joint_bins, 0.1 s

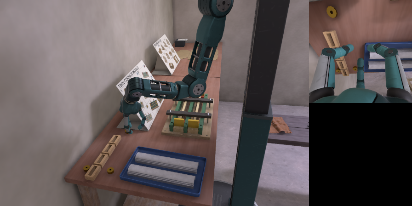R joints -41 10 99 -37 -93 -117, 407 196 114, 0 0 -100, -87 49 0, 41, tips 0 -29 153, 25 14 152, -25 14 152. Torso joints 829. Base. Camera -41 946 701, 35 -81 -47, -93 -36 -8

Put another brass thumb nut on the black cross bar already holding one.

128 127 129 128 128 128 70 128 128 128 128 128 128 128 128 128 128 138 128 134
